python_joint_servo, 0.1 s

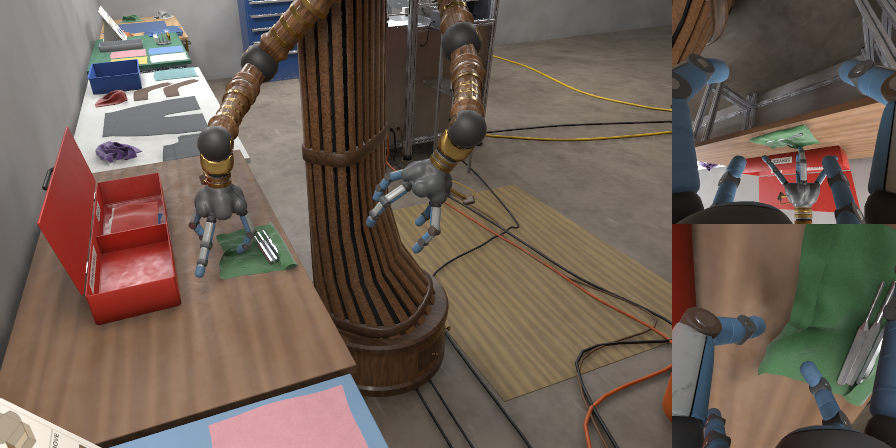R joints -3 -49 70 100 41 -82 -81, -131 -688 903, -8 -3 -100, 96 27 -8, 65, tips 0 -42 179, 142 0 161, 0 43 178, -143 0 160. L joints -53 51 -38 35 60 -81 -139, 272 -496 973, -49 -15 -86, 79 -50 -36, 160, tips 0 89 179, 90 0 179, 0 -90 179, -90 0 179. Torso joints 600. Base. Camera 654 -1505 1599, -42 75 -51, 88 47 -3
right.servo_j([-0.044, -0.853, 1.219, 1.749, 0.713, -1.436, -1.421])
right.gripper.move(0.065)
right.move_thumb(0.000, -0.042, 0.179)
right.move_index(0.142, 0.000, 0.161)
right.move_middle(0.000, 0.043, 0.178)
right.move_ring(-0.143, 0.000, 0.160)
left.servo_j([-0.926, 0.887, -0.663, 0.614, 1.051, -1.413, -2.424])
left.gripper.move(0.160)
left.move_thumb(0.000, 0.089, 0.179)
left.move_index(0.090, 0.000, 0.179)
left.move_middle(0.000, -0.090, 0.179)
left.move_ring(-0.090, 0.000, 0.179)
torso.move(0.600)
base.move(0.000, 0.000, 0.000)

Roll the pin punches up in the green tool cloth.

right.servo_j([-0.044, -0.848, 1.210, 1.739, 0.700, -1.423, -1.420])
right.gripper.move(0.059)
right.move_thumb(0.000, -0.040, 0.178)
right.move_index(0.145, 0.000, 0.159)
right.move_middle(0.000, 0.039, 0.177)
right.move_ring(-0.145, 0.000, 0.158)
left.gripper.move(0.159)
left.move_thumb(0.000, 0.090, 0.179)
left.move_index(0.090, 0.000, 0.178)
left.move_middle(0.000, -0.089, 0.178)
left.move_ring(-0.090, 0.000, 0.178)
